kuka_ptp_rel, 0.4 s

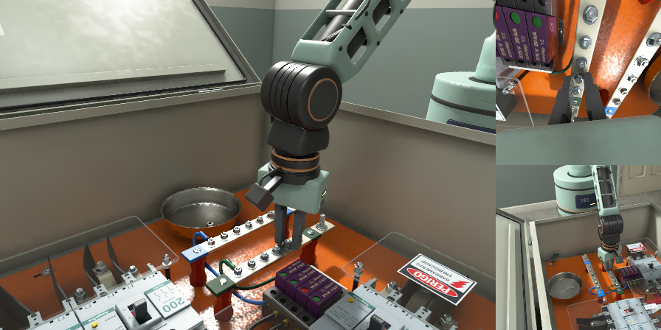R joints 5 70 0 64 -1 46 -25, 718 -59 692, 0 0 -100, 34 -94 0, 15. Torso joints 91. Camera 1042 218 1005, -61 -69 -39, -76 65 2

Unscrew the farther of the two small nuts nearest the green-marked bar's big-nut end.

PTP_REL {A1 -2.88, A2 -0.13, A3 -5.61, A4 0.11, A5 7.40, A6 0.39, A7 22.68}
